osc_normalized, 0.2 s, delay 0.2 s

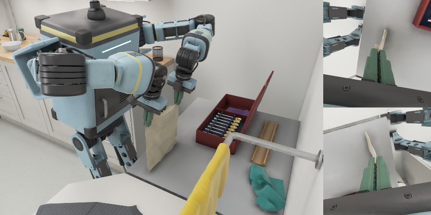R 305 -106 248, -17 0 -99, -99 0 17, 2. L 312 120 230, -19 1 -98, 98 0 -19, 2. Base. Camera 747 -718 750, -45 73 -50, 86 51 -2

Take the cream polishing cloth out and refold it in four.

[0.091, -0.005, -0.068, 0.000, 0.000, 0.000, 0.99, 0.083, 0.001, -0.066, 0.001, -0.010, 0.000, 1.00, 0.000, 0.000, 0.000]
